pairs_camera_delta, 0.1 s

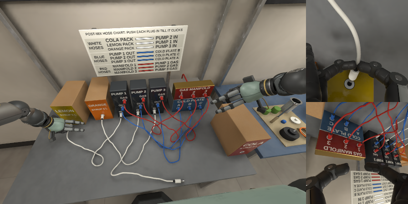R 331 -28 575, -44 14 89, -74 50 -45, 25, tips 0 -22 129, 23 102 129, 0 20 130, -23 103 129. L -519 179 771, 14 48 86, -96 29 -1, 0, tips 0 9 129, 23 -88 141, 0 -8 131, -23 -87 141. Base. Camera 739, 0 -67 -74

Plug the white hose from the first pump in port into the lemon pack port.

R: position x=+0 y=+0 z=+0 grip=-1 thumb thumb_x=+0 thumb_y=+0 thumb_z=+0 index index_x=+0 index_y=+0 index_z=+0 middle middle_x=+0 middle_y=+1 middle_z=+0 ring ring_x=+0 ring_y=+0 ring_z=+0 | L: position x=-1 y=-8 z=+8 rotation rx=+0.0 ry=+0.4 rz=+0.5 thumb thumb_x=+0 thumb_y=-9 thumb_z=-6 index index_x=+0 index_y=+0 index_z=-1 middle middle_x=+0 middle_y=+17 middle_z=-11 ring ring_x=+0 ring_y=+3 ring_z=+2 | base forward=+0 left=+0 turn_left=+0.0
